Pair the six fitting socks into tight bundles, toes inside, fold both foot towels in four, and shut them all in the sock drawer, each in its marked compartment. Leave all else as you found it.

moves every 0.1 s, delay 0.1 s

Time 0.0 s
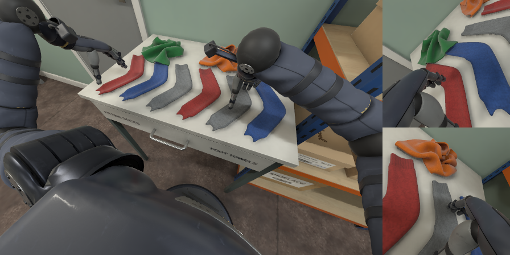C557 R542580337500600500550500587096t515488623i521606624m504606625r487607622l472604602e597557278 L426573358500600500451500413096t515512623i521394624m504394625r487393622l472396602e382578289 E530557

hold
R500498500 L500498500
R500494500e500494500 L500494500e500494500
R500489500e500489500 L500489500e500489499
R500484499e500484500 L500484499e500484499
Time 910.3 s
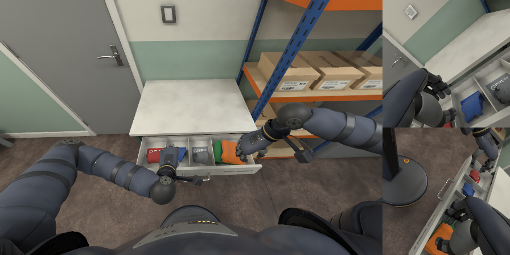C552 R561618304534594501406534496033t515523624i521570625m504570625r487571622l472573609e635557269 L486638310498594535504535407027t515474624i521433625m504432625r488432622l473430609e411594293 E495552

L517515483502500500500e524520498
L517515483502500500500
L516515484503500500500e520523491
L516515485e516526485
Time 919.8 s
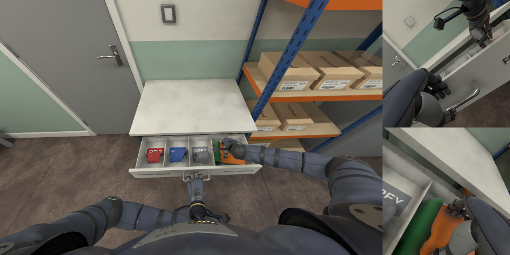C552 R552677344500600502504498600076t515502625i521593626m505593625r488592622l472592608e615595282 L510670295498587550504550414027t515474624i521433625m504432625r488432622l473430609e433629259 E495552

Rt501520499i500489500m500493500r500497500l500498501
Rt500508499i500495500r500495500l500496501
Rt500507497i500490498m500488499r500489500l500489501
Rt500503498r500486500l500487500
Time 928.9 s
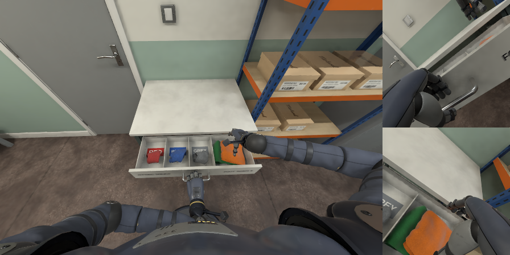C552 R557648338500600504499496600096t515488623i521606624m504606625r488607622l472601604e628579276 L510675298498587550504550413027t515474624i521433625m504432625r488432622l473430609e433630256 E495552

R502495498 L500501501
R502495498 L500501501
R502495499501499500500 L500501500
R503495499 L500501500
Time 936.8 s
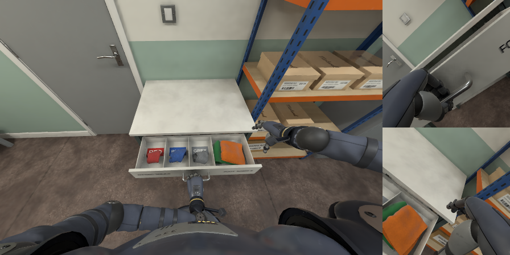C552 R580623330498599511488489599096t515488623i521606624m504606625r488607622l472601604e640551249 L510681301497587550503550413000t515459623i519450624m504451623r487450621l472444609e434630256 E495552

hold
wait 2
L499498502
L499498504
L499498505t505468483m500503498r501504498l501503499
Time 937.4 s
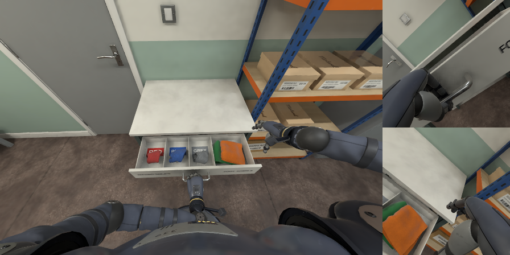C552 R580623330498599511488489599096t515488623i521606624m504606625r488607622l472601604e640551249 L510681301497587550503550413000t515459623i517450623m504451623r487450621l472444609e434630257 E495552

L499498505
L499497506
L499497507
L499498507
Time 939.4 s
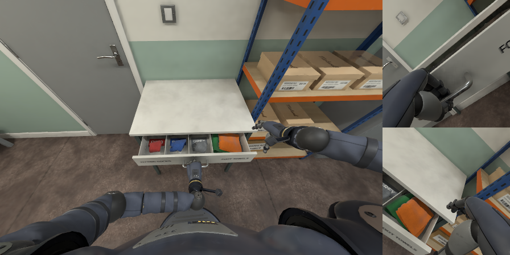C552 R580623330498599511488489599096t515488623i521606624m504606625r488607622l472601604e640551249 L509681321498586551502551414000t515459623i521450624m504452622r488450621l472444609e434627264 E495552

L500497513
L500497513
L500497513
L499497513
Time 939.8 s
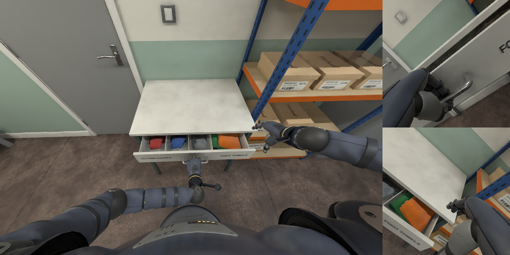C552 R580623330498599511488489599096t515488623i521606624m504606625r488607622l472601604e640551249 L509681326498586551502551414000t515459623i521450624m504452622r488450621l472444609e435626266 E495552

L499497513
L500497514500500500500
L500497514
L499497513
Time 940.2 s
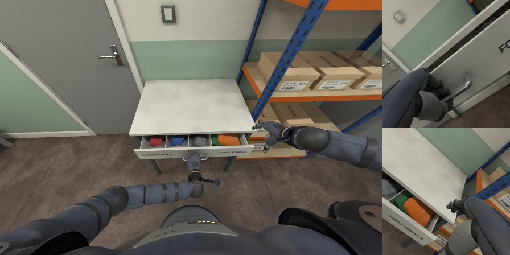C552 R580623330498599511488489599096t515488623i521606624m504606625r488607622l472601604e640551249 L509681331498586550502550414000t515459623i521450624m504452622r488450621l472444609e435625268 E495552

L499497512
L500497512
L500497512
L499497512
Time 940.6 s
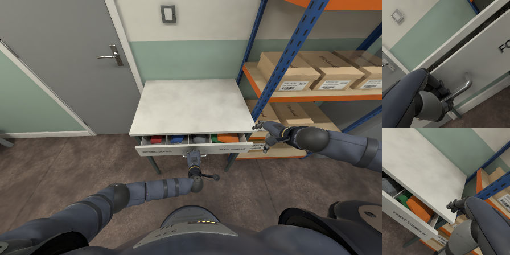C552 R580623330498599511488489599096t515488623i521606624m504606625r488607622l472601604e640551249 L508681336498586550502550414000t515459623i521450624m504452622r488450621l472444609e436625270 E495552

L500497512
L500497512
L499497511
L500497510
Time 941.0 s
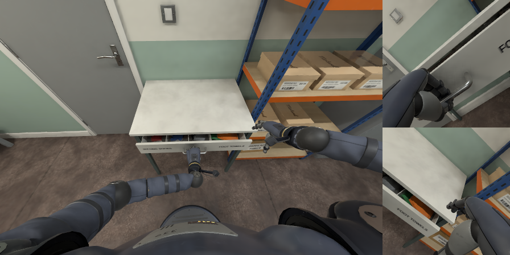C552 R580623330498599511488489599096t515488623i521606624m504606625r488607622l472601604e640551249 L508681341498586550502550414000t515459623i521450624m504452622r488450621l472444609e437624271 E495552

L500497510
L500497510
L500497509
L500497509
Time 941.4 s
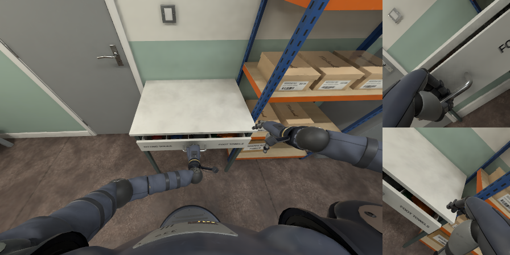C552 R580623330498599511488489599096t515488623i521606624m504606625r488607622l472601604e640551249 L508681345498586550502551414000t515459623i521450624m504452622r488450621l472444609e438623273 E495552

L500497508
L500497508
L500497507
L500497507501500500500
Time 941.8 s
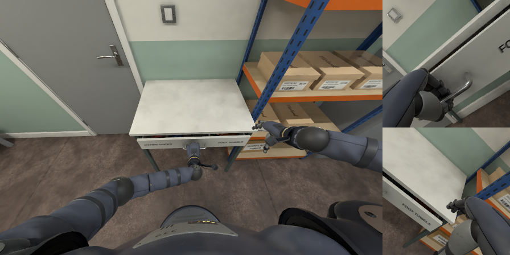C552 R580623330498599511488489599096t515488623i521606624m504606625r488607622l472601604e640551249 L508681348498586550502550414000t515459623i521450624m504452622r488450621l472444609e439622274 E495552

L500497506
L500497505
L500497505
L500497505
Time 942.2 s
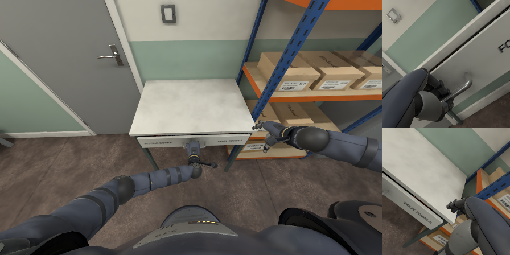C552 R580623330498599511488489599096t515488623i521606624m504606625r488607622l472601604e640551249 L508681351498586551501551414000t515459623i521450624m504452622r488450621l472444609e440622275 E495552

L500497504
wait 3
L500497500
L500497501
L500497502
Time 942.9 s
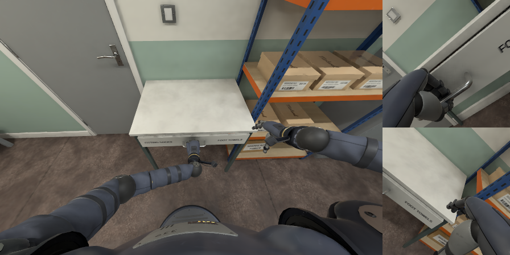C552 R580623330498599511488489599096t515488623i521606624m504606625r488607622l472601604e640551249 L508681352498586551501551414000t515459623i521450624m504452622r488450621l472444609e440622275 E495552

L500497502
L500497502
L500497502
L500497502
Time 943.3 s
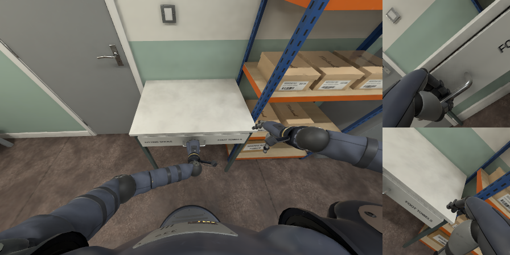C552 R580623330498599511488489599096t515488623i521606624m504606625r488607622l472601604e640551249 L508681353498586551501551414000t515459623i521450624m504452622r488450621l472444609e441621276 E495552

L500497502
L500497502
L500497502
L500497502
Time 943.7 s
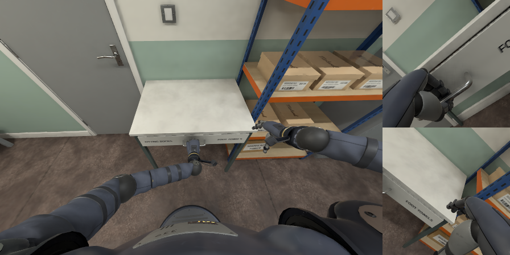C552 R580623330498599511488489599096t515488623i521606624m504606625r488607622l472601604e640551249 L508681354498586551501551414000t515459623i521450624m504452622r488450621l472444609e441621276 E495552

L500497502
L500497502
L500497502
L500497502
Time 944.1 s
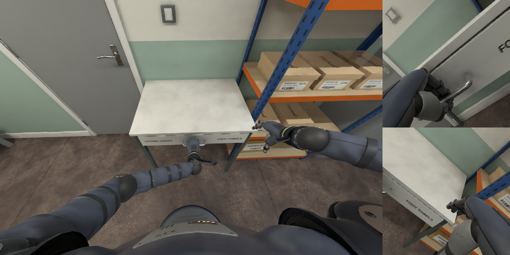C552 R580623330498599511488489599096t515488623i521606624m504606625r488607622l472601604e640551249 L508681354498586551501551414000t515459623i521450624m504452622r488450621l472444609e441621276 E495552

L500497503
hold
L500497502
L500497502
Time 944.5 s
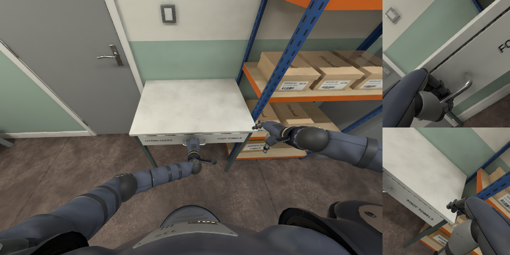C552 R580623330498599511488489599096t515488623i521606624m504606625r488607622l472601604e640551249 L508681355498586551501551414000t515459623i521450624m504452622r488450621l472444609e441621277 E495552

L500497502
L500497502
L500497503
L500497504
hold
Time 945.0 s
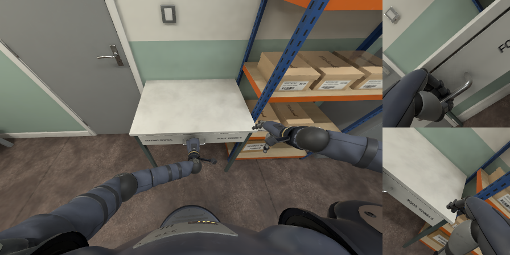C552 R580623330498599511488489599096t515488623i521606624m504606625r488607622l472601604e640551249 L508681356498586551501551414000t515459623i521450624m504452622r488451621l472444609e442621277 E495552

L499497505
hold
L499496506r500502499
L499496507
hold
L500500500500500500500r501503499
hold
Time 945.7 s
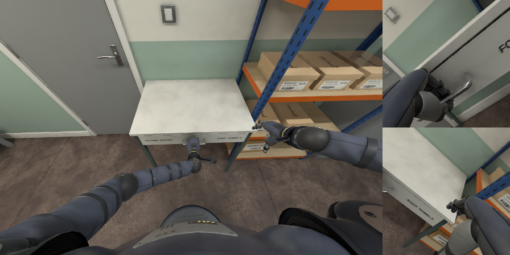C552 R580623330498599511488489599096t515488623i521606624m504606625r488607622l472601604e640551249 L508681357498586551501551414000t515459623i521451623m504453622r487452620l472445609e442621277 E495552

Lm500503499
hold
hold
Li499515493
Lt503481492i499508496m500501499r500501499l501501500
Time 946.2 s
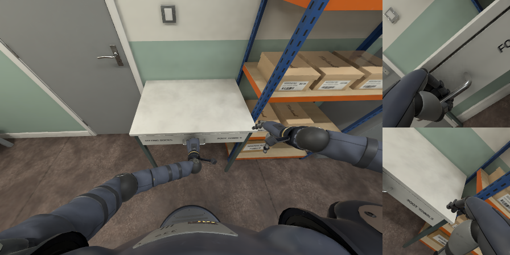C552 R580623330498599511488489599096t515488623i521606624m504606625r488607622l472601604e640551249 L508681356498586551501551414000t514459623i520450624m504453622r488452621l472444609e442621277 E495552

Lt500498500i500501500m501500500r500501500l500501500
L499498500499499499500t500501500i501499500m500499500r500499500l500499500
Lt500502500i501498500m500497500r500497500l500498500
L499499499t500502499i501496500m499496500r500496500l500495500
L500499498500499500500t500505499i500492500m499490501r500489500l501493500
